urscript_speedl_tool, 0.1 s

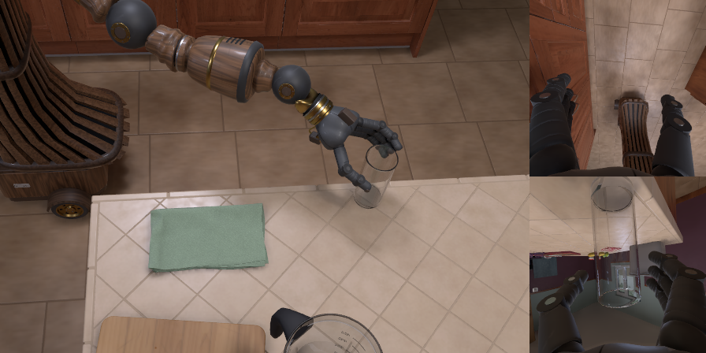R 289 1027 706, 76 43 -49, 54 0 84, 90, tips 0 -55 145, 23 52 147, 0 53 147, -23 52 147. L 92 1085 1636, 0 100 0, 10 0 -100, 126, tips 0 76 145, 23 -74 147, 0 -74 147, -23 -74 147. Camera 2036, 5 84 55, 100 -6 0

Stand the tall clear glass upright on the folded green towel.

speedl(in_tool([0.001, -0.005, -0.001, 0.00, 0.00, 0.00]), a=5) # right
rq_move(86) # right
set_thumb([0.000, 0.000, 0.000]) # right
set_index([0.000, -0.011, 0.000]) # right
set_middle([0.000, -0.010, 0.000]) # right
set_ring([0.000, -0.011, 0.000]) # right
speedl(in_tool([-0.001, 0.003, 0.000, 0.00, 0.00, 0.00]), a=5) # left
rq_move(0) # left
set_thumb([0.000, 0.000, 0.000]) # left
set_index([0.000, 0.000, 0.000]) # left
set_middle([0.000, 0.000, 0.000]) # left
set_ring([0.000, 0.000, 0.000]) # left
